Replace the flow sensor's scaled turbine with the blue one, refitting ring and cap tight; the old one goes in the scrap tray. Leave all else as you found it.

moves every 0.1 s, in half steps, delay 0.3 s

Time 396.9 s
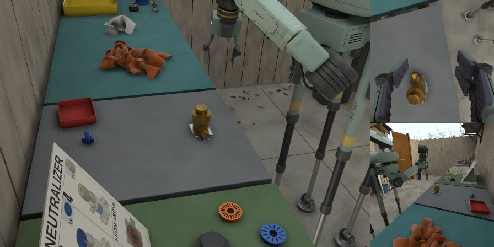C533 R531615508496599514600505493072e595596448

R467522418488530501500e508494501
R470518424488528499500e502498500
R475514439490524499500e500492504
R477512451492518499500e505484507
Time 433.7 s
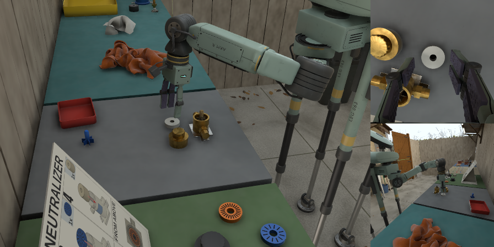C533 R497636485482598490452501588056e586596451

R577498478484498530500
R570502482487500527500
R550518487490500519500
R529532491493498511500
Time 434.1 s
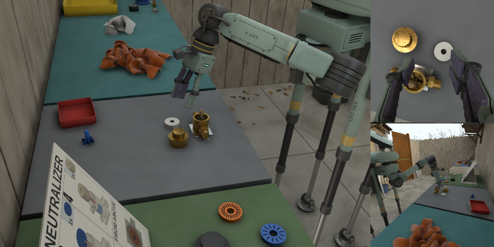C533 R509631481463591479452500588056e609597446

R511536495
R502532498500500500500e503520494
R500518500e496516496
hold
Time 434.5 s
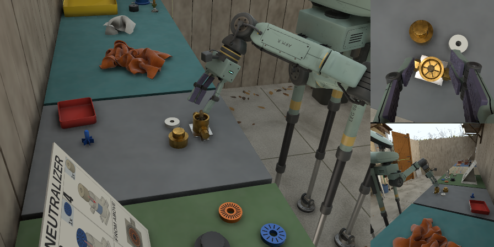C533 R518636479452583473451500587056e621602445

hold
hold
R500500500500500500460
R500500500500500500460
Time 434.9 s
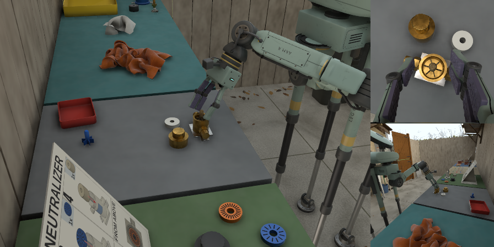C533 R518639479452584473451500587056e621604444

R500500500500500500460
R500500500500500500460
R500500500500500500466
hold
hold
